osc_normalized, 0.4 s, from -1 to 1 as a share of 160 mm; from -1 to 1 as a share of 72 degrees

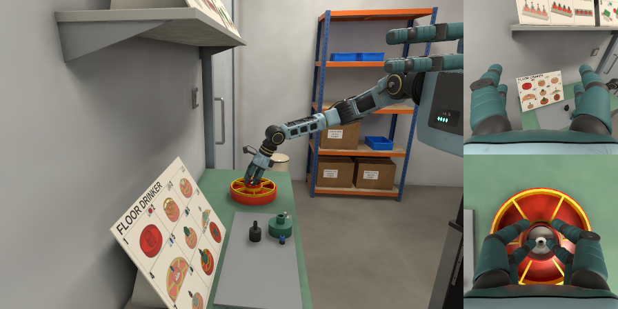R 475 -555 69, 42 -13 -90, -30 -95 0, 31, tips 19 -24 131, 19 24 131, -19 16 132, -19 -15 132. L 477 150 567, 76 -65 -7, -65 -76 1, 112, tips 19 66 131, 19 -66 131, -19 -66 131, -19 66 131. Base. Camera 814 531 560, -22 -92 -31, -97 24 -1

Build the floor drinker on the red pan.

[0.000, 0.000, 0.000, 0.000, 0.000, 0.000, 0.54, 0.000, 0.010, 0.000, 0.000, -0.010, 0.000, 0.000, 0.081, 0.025, 0.000, -0.080, 0.024, 0.000, 0.002, 0.000, 0.000, 0.000, 0.000, -1.00, 0.000, 0.000, 0.000, 0.000, 0.000, 0.000, 0.000, 0.000, 0.000, 0.000, 0.000, 0.000, 0.000, 0.000, 0.000]
